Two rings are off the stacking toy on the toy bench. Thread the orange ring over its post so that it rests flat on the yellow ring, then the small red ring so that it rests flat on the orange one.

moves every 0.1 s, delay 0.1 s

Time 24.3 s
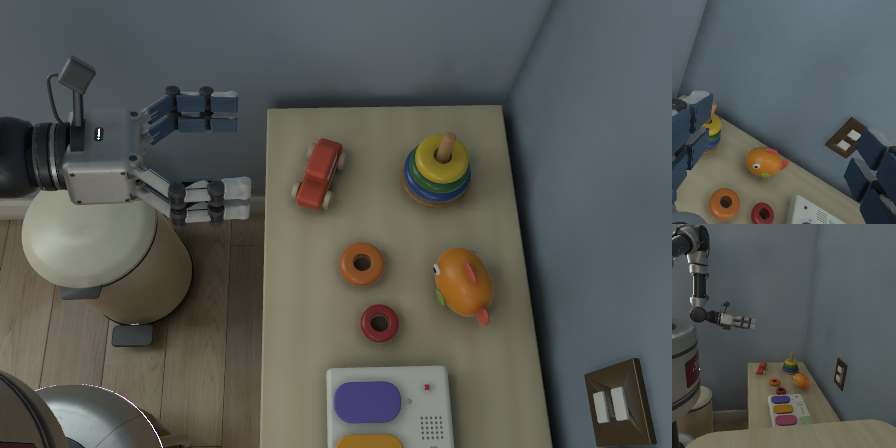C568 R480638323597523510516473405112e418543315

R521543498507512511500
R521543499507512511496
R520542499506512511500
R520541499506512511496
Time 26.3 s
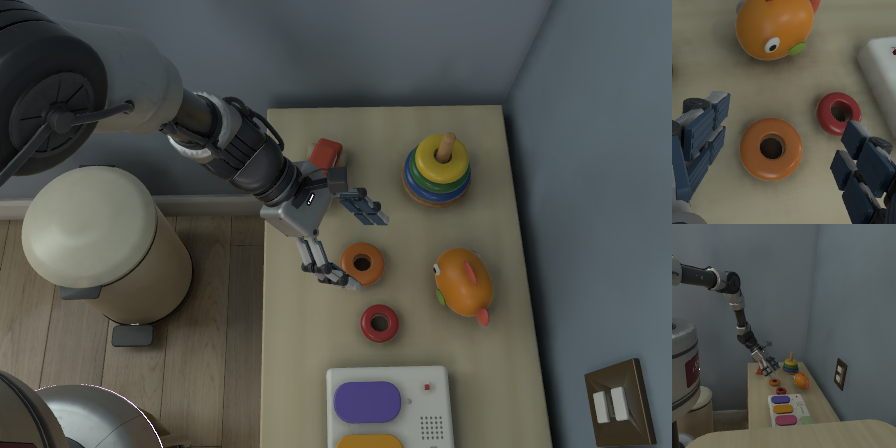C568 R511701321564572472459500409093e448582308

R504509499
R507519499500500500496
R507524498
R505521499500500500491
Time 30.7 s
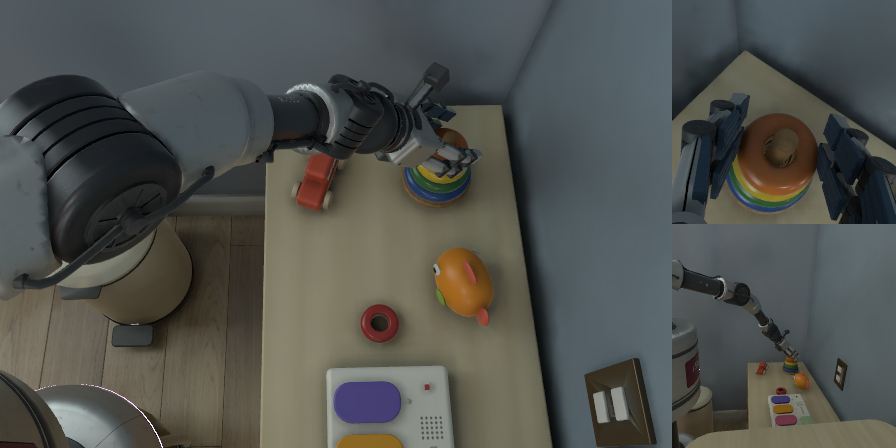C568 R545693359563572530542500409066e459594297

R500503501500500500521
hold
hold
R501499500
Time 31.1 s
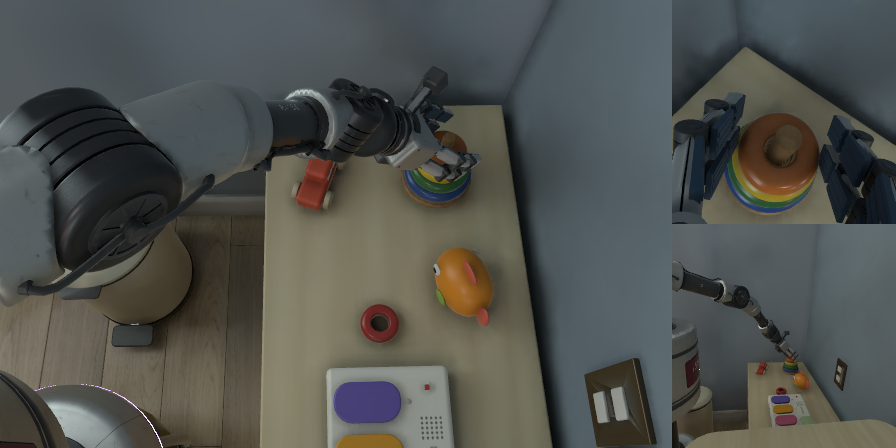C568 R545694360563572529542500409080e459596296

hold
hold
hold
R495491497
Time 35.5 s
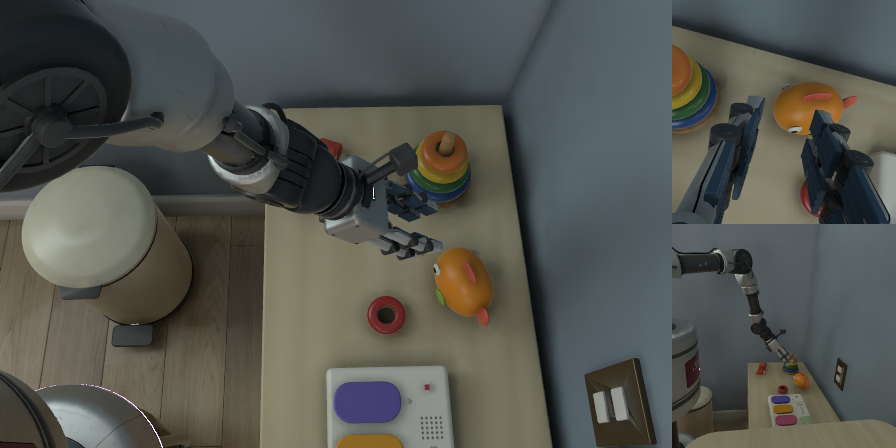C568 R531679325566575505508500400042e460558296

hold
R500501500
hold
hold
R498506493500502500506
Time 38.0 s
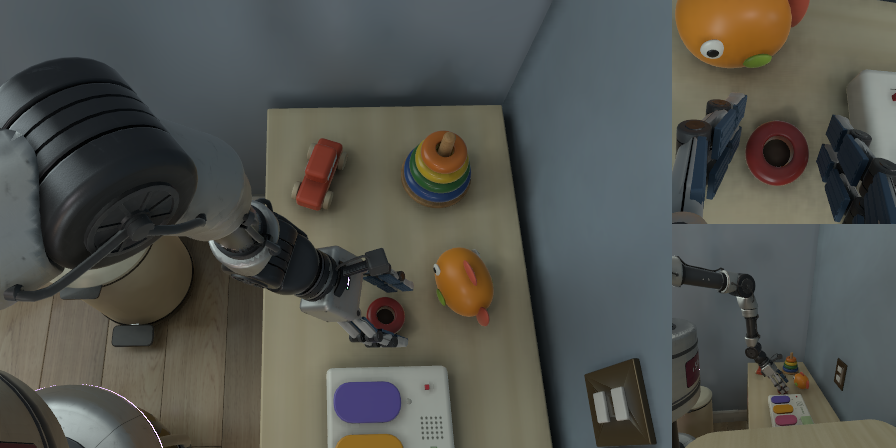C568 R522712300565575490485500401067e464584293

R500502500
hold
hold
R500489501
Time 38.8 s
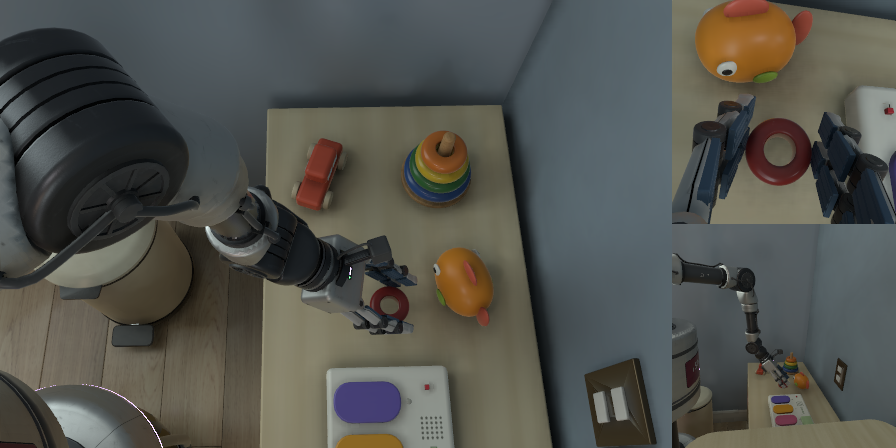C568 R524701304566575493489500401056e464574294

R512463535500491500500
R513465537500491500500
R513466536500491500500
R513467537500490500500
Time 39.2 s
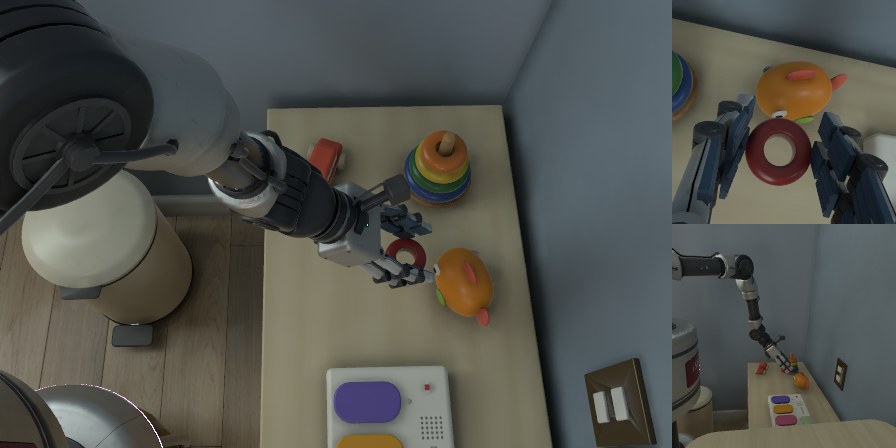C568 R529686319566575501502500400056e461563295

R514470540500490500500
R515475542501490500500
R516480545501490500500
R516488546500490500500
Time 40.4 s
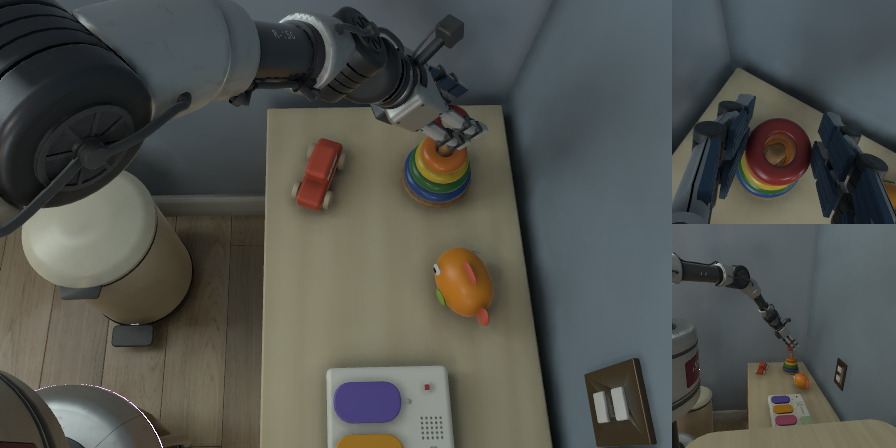C568 R544674360563575521532500405056e458575300

hold
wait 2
R500501499
hold
hold
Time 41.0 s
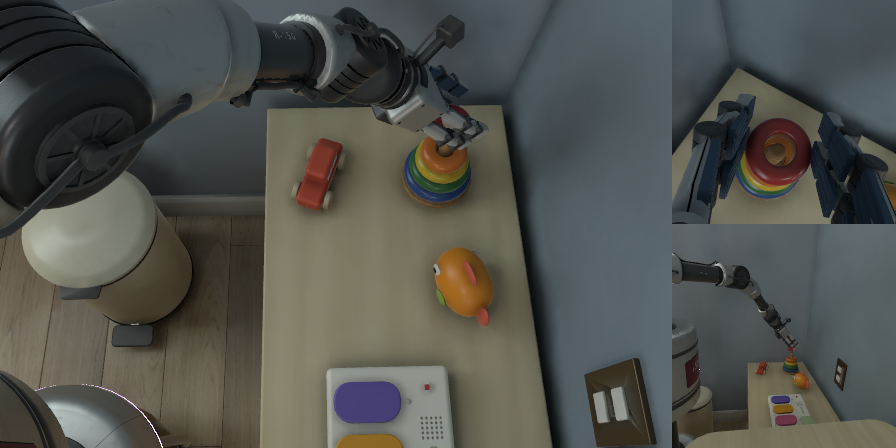C568 R544674360563575521532500405056e458575300

hold
R502504499
R503509499
R503514499500499500500
R502516501
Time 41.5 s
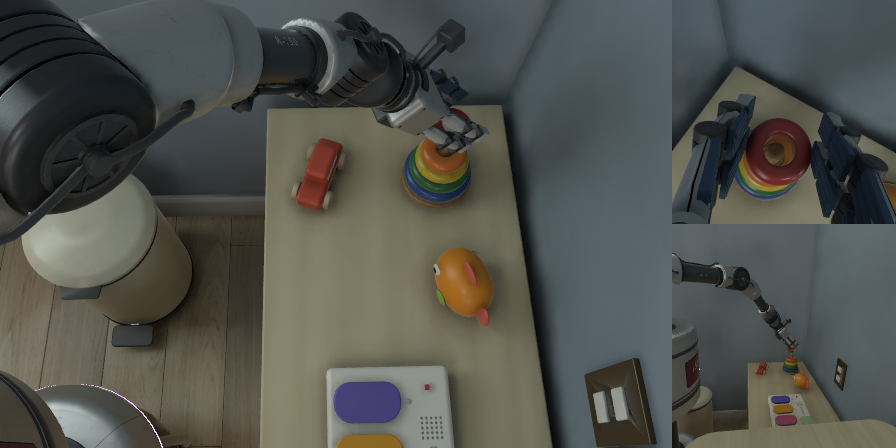C568 R545677359562575521532500405056e459579299

R501520500
R501522500
R501519500
R500514501
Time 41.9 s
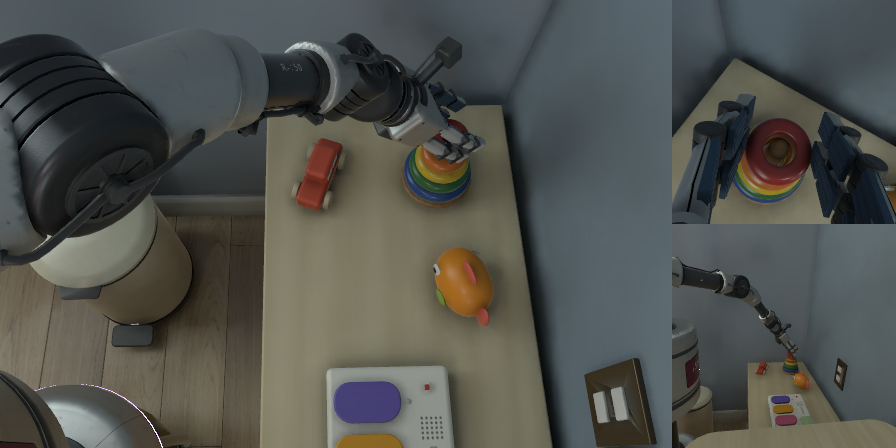C568 R545685359562575521533500405056e458589298

R500508501
R500504500500500500518
hold
R500499499
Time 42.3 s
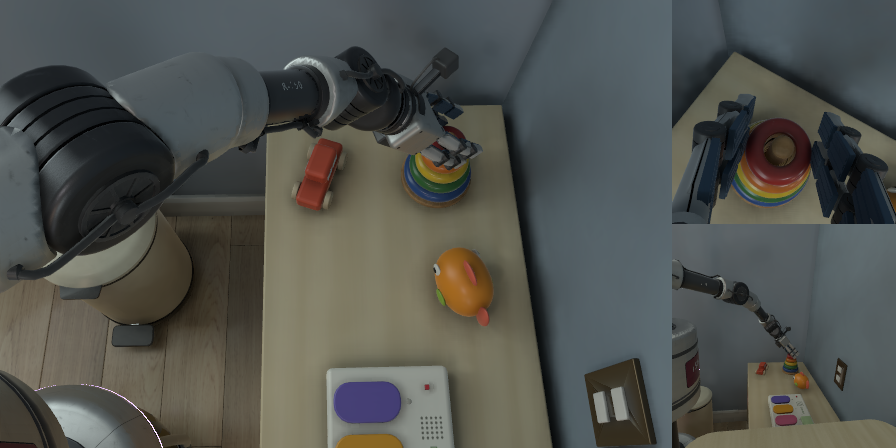C568 R545688359562575521533500405057e458592298

R500499500
hold
hold
hold
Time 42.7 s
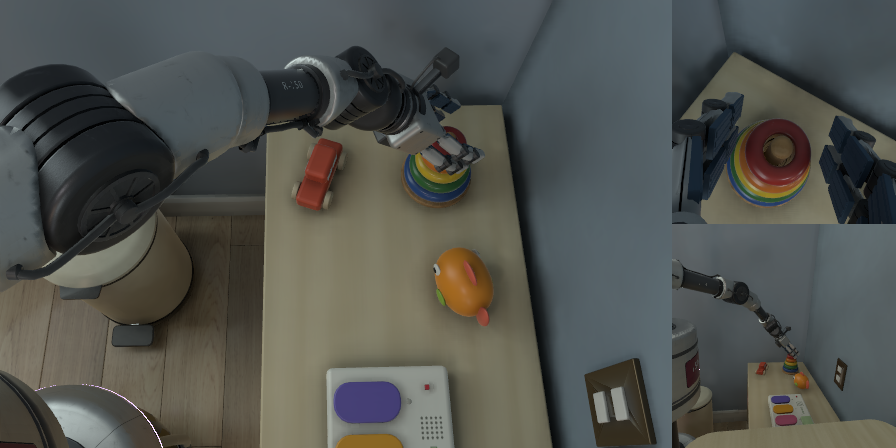C568 R545688359562575521533500405074e458592298

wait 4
R500500501
hold
hold
hold
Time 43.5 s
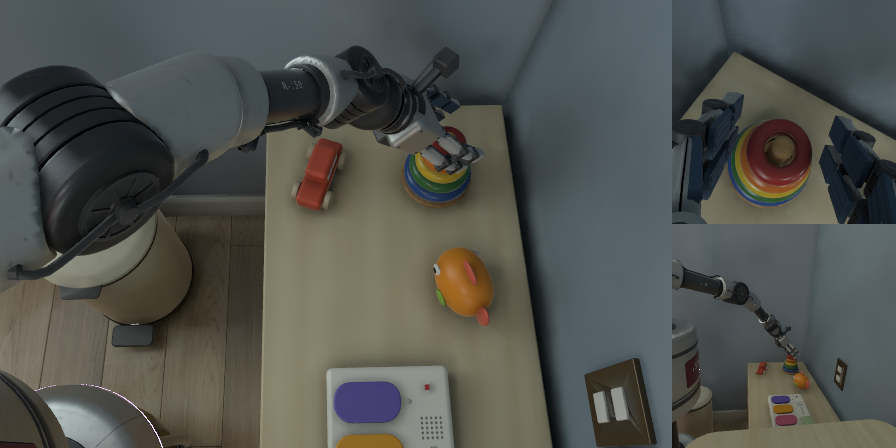C568 R545688360562575521533500405074e458592298

R493491497500500500506
R486480495500500500517
R477467493
R470462490500500500520
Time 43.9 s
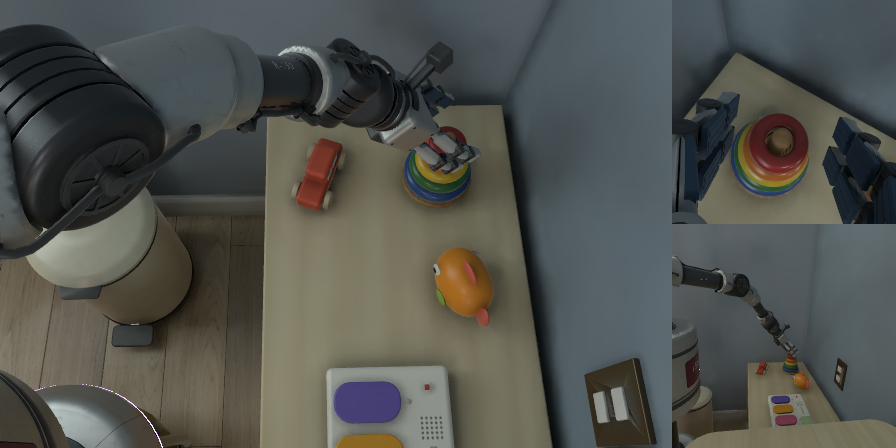C568 R540681358563575522533500405088e458577300

R469460489
R472464489500501500508
R479473492
R485482495
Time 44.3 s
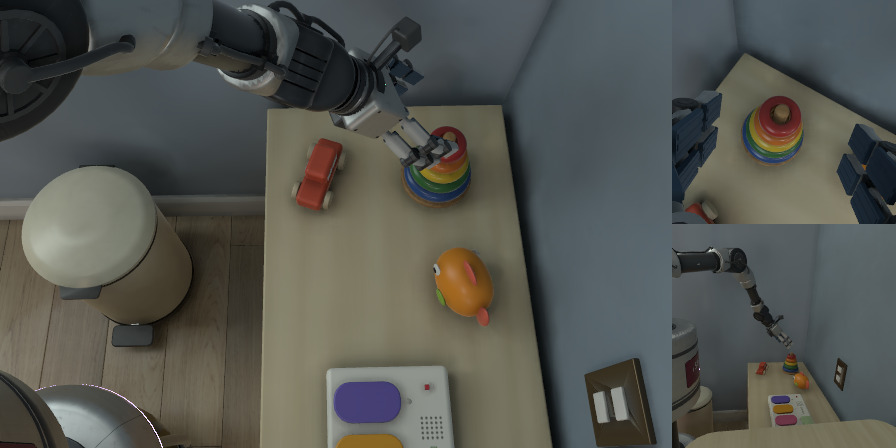C568 R529666354563574522532500405104e454555301

R493492497
R498497498
hold
hold
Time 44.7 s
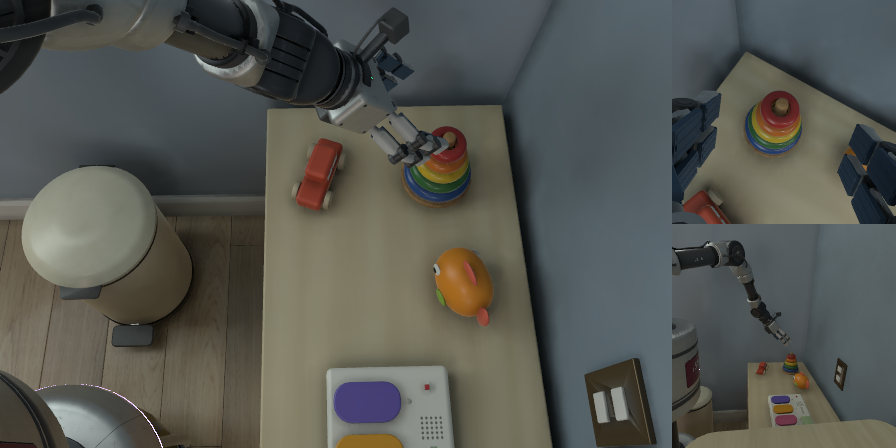C568 R527664353563575521532500405104e453552301

hold
hold
hold
hold
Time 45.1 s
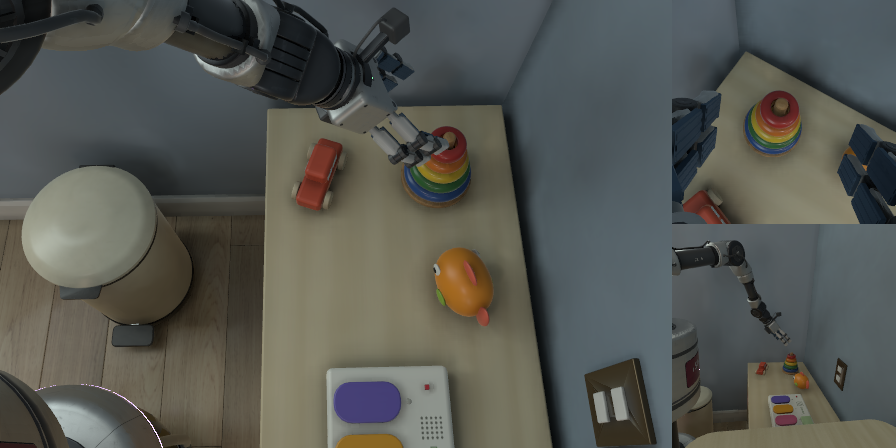C568 R527664353563575521532500405104e453552301

hold
hold
hold
hold
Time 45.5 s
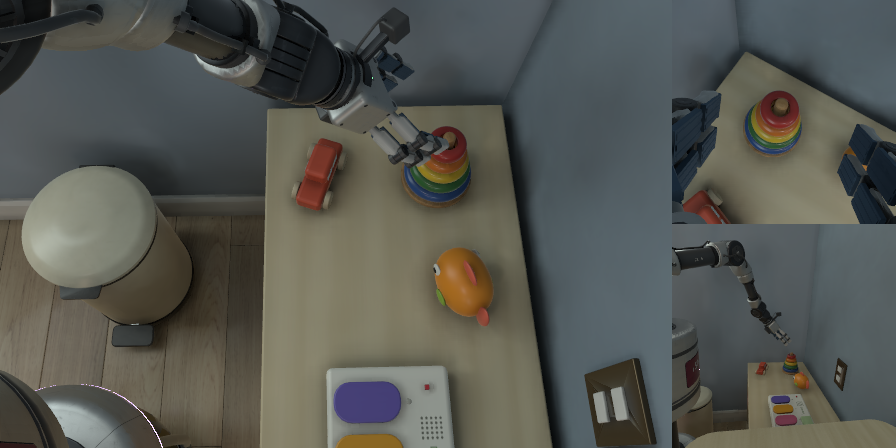C568 R527664353563575521532500405104e453552301

done
